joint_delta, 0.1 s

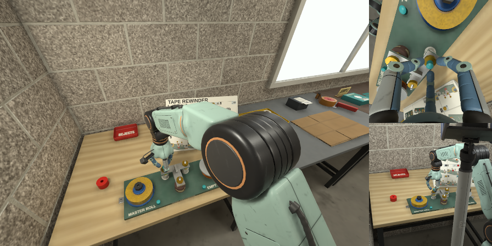R joints -29 30 79 -6 63 13, 484 270 87, -1 0 -100, 95 31 -1, 30, tips 0 -23 147, 20 11 146, -20 12 146. Torso joints 185. Base. Camera 65 205 619, 81 -5 -58, -6 -100 0

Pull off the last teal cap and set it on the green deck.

R501502503500496500501t500499500i501501500m500500500 B500500500
